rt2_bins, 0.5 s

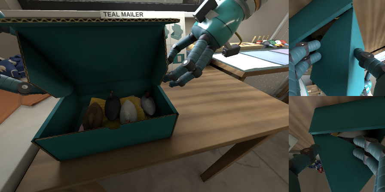R 407 -126 135, 18 59 -79, -98 18 -9, 56, tips 0 -37 146, 12 36 147, -12 36 146. L 414 126 150, 0 -63 -78, 83 -43 35, 55, tips 0 37 145, 12 -35 146, -12 -35 147. Base. Head -12 38. Camera 189 -18 238, 77 -16 -61, -21 -98 0

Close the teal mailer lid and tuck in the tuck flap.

0 124 128 118 128 128 128 142 128 128 128 128 128 128 128 127 129 123 128 120 127 102 128 151 128 128 128 128 128 128 128 127 127 128 128 128 128 128
